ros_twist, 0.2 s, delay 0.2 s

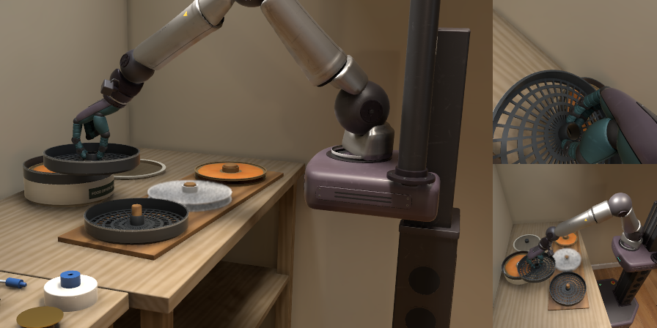R 674 70 997, 0 0 -100, 100 7 0, 22, tips 15 26 125, 24 62 125, 7 63 126, -10 43 56, -22 41 51. Base. Camera -122 1390 1344, 29 -93 -24, -95 -31 2

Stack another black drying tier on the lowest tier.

twist: {linear: {x: 0.157, y: -0.108, z: -0.006}, angular: {x: -0.03, y: -0.01, z: -0.15}}
gripper: {position: 0.007}
thumb: {thumb_x: 0.000, thumb_y: 0.000, thumb_z: 0.000}
index: {index_x: 0.000, index_y: 0.000, index_z: 0.000}
middle: {middle_x: 0.000, middle_y: 0.000, middle_z: 0.000}
ring: {ring_x: 0.000, ring_y: 0.000, ring_z: 0.000}
little: {little_x: 0.000, little_y: 0.000, little_z: 0.000}
cmd_vel: {linear: {x: 0.000, y: 0.000}, angular: {z: 0.00}}
